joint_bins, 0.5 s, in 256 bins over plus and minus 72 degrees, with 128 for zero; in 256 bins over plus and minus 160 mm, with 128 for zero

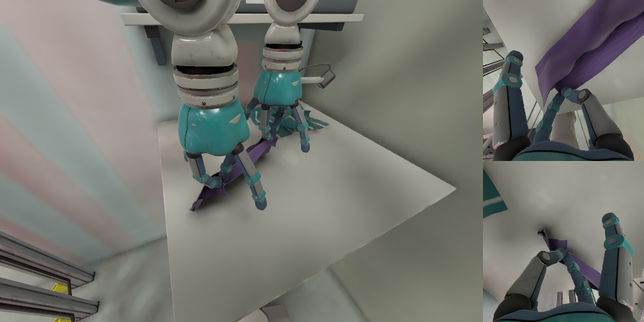R joints 92 35 -102 94 -85 62 118, 446 -103 108, 0 -1 -100, -72 69 0, 0, tips 0 -4 124, 76 0 122, 0 7 123, -75 0 122. L joints 83 22 -87 106 -101 77 57, 334 7 107, 1 0 -100, 72 -69 1, 0, tips 0 5 123, 78 0 121, 0 -7 123, -76 0 122. Torso joints 497. Base. Head -6 42. Camera 160 -8 297, 74 -8 -67, -10 -99 0

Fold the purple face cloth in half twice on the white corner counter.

144 145 134 146 141 138 128 0 128 128 128 128 128 128 128 128 128 128 128 128 145 129 143 135 147 139 137 0 128 128 128 124 128 130 128 128 128 128 128 128 128 128 128 128 128 128
